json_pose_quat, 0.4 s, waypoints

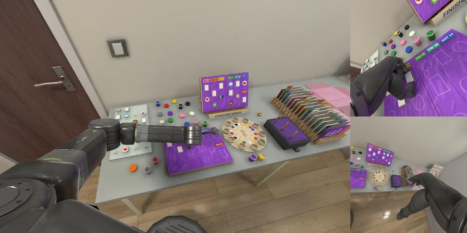R 365 -320 583, 0 0 -100, 100 0 0, 96, tips 15 -12 123, 21 106 124, 4 106 125, -13 107 122, -28 104 102. L 480 118 20, -1 -1 -100, -85 -53 2, 19, tips 17 -23 107, 17 -70 108, 6 -43 73, -9 -40 65, -22 -39 59. Base. Head 20 46. Camera 75 27 643, 64 24 -73, 35 -94 -1
{"right": {"position": [0.365, -0.320, 0.583], "rotation": [0.001, 0.706, 0.708, 0.000], "gripper": 0.096, "thumb": [0.015, -0.012, 0.123], "index": [0.021, 0.106, 0.124], "middle": [0.004, 0.106, 0.125], "ring": [-0.013, 0.107, 0.122], "little": [-0.028, 0.104, 0.102]}, "left": {"position": [0.480, 0.118, 0.020], "rotation": [0.006, 0.875, -0.483, -0.005], "gripper": 0.019, "thumb": [0.017, -0.023, 0.107], "index": [0.017, -0.070, 0.108], "middle": [0.006, -0.043, 0.073], "ring": [-0.009, -0.040, 0.065], "little": [-0.022, -0.039, 0.059]}, "base": [0.000, 0.000, 0.000], "head": [0.354, 0.795]}

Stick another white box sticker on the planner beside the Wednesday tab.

{"right": {"rotation": [-0.002, 0.706, 0.708, 0.000]}, "left": {"position": [0.480, 0.118, 0.022], "rotation": [0.011, 0.875, -0.484, -0.006], "gripper": 0.024, "thumb": [0.017, -0.021, 0.107], "index": [0.016, -0.075, 0.107], "ring": [-0.010, -0.040, 0.066], "little": [-0.021, -0.039, 0.058]}}
